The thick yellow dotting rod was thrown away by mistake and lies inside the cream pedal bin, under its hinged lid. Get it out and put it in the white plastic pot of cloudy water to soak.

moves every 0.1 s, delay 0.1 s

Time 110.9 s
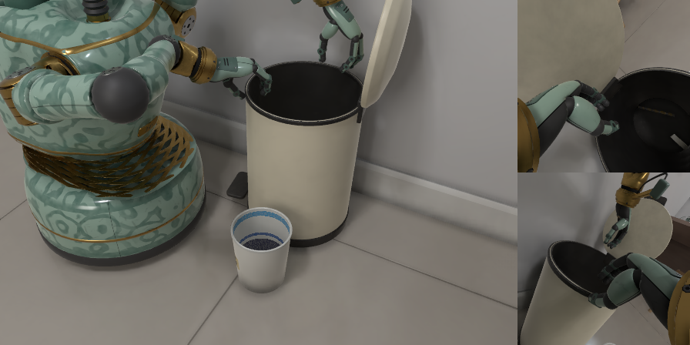C540 R495621453533589533593464502030t513518604i518561605m503560606e451582384 L535612464481598511410478539031t513483605i518439606m504438605e474548490

R504500446494504498500e463504467 L498542491499496486500
R503500447495504498500 L499543491498498487500
R502501447495505497500 L501545493496502488500
R500501447494506496500 L502547496494507490500
R499502447493506495500 L502548498493510492500
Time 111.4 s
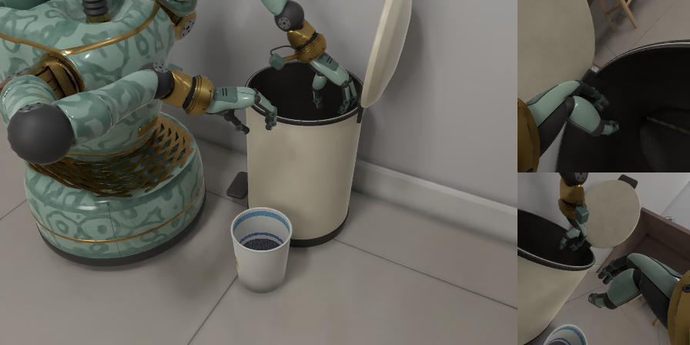C540 R497622423539589522592460498030t513518604i518561605m503560606e431585366 L535635460504600507407502536031t513483605i518439606m504438605e477552479

R498503447493507494500 L503548499492511494500
R497504447493507494500 L503548500492513495500
R497504448494507494500 L502546499494514495500
R497503450494507494500 L499536498498514497500
R497503455494506494500 L495525497502514500500
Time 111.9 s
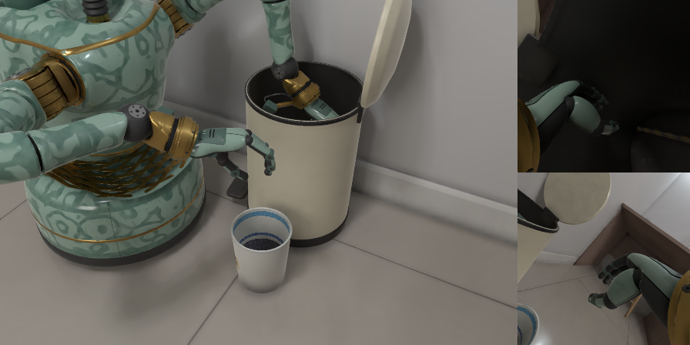C540 R496623394550586506586450493030t513518604i518561605m503560606e410591360 L537662458515599492418517554031t513483605i518439606m504438605e500571485

R498503465495505495500 L493519495504514502500
R498502475497504497500 L493518494505514503500
R499501487 L493517495505514503500
R500500496499501500500 L492516495506514503500
L492516495506514503500
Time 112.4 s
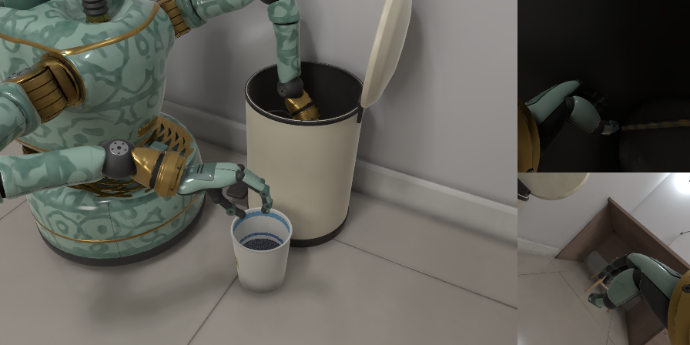C540 R496624377557582497582443490030t513518604i518561605m503560606e401595360 L533674456510599496435510575031t513483605i518439606m504438605e505581486

L492517494505514503500
L492517494505514503500
L492516495506514503500
L492516495505514503500
L492516495505513503500
